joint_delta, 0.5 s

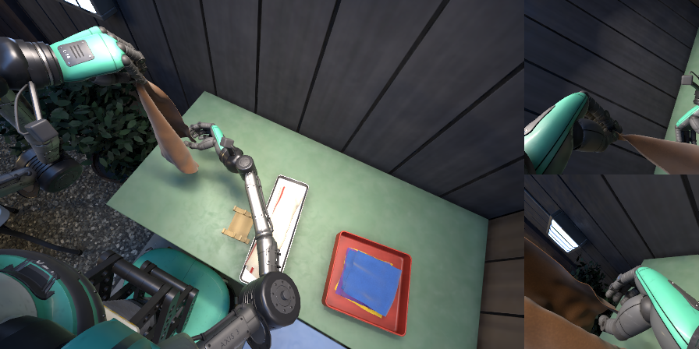R joints 52 32 -65 78 135 -32 -4, 528 54 940, -34 90 -26, 94 35 0, 30, tips 15 24 124, 21 69 125, 4 70 125, -12 69 122, -28 72 109. L joints 49 8 -20 132 -162 103 173, 478 71 1201, 57 5 -82, -67 61 -43, 0, tips 12 -43 124, 23 -47 125, 4 -50 126, -13 -47 122, -28 -48 109. Torso joints 286. Base. Camera 238 -305 1560, 41 15 -90, 45 -89 5

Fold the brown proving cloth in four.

R500500498505497505503485t500507500i500491500m500491500r500490500l500490500 L500500500500500500500501t505478491i496511495m501509495l500500500 B500500500
